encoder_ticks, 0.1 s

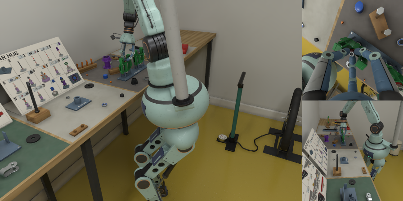R joints 75 25 116 29 55 28, 142 -353 919, 19 29 -94, -53 -78 -35, 13, tips 0 -16 147, 12 7 147, -12 6 147. Torso joints 250. Base. Camera 54 1052 1428, -3 -86 -50, -100 6 -4
2901,2331,3366,2381,2675,2362,13,0,-16,147,12,7,147,-12,6,147,250,0,0,2048

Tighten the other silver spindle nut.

2901,2331,3365,2381,2674,2362,0,0,-9,144,4,3,143,-4,2,143,250,0,0,2048
